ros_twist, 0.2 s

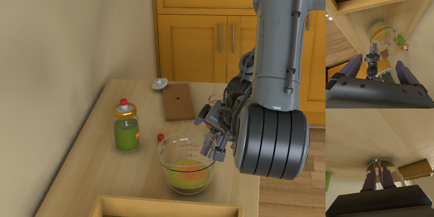R 213 -113 61, 39 59 -71, -83 56 0, 19. L 169 75 267, 31 -64 -71, 85 -14 50, 94. Base. Camera 57 1165 1003, 19 -83 -52, -98 -19 -5

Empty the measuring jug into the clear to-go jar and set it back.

right_twist: {linear: {x: 0.000, y: 0.004, z: -0.001}, angular: {x: 0.01, y: -0.02, z: 0.00}}
right_gripper: {position: 0.000}
left_twist: {linear: {x: 0.000, y: 0.000, z: 0.000}, angular: {x: 0.00, y: 0.00, z: 0.00}}
left_gripper: {position: 0.094}
cmd_vel: {linear: {x: 0.000, y: 0.000}, angular: {z: 0.00}}
